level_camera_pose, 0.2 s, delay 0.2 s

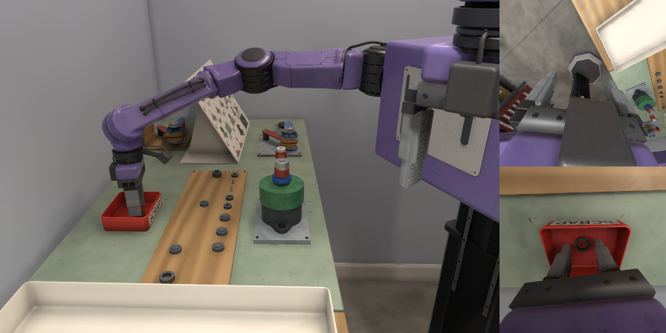R -291 476 854, 0 100 0, 10 0 -100, 45. L 189 167 314, 0 100 0, -68 0 74, 94. Base. Camera 500, -1 41 91, 100 3 0
R427619463500600500510500400045 L547542328500600500432500574094 B500500500

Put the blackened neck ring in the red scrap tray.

R436595464500600500510500401045
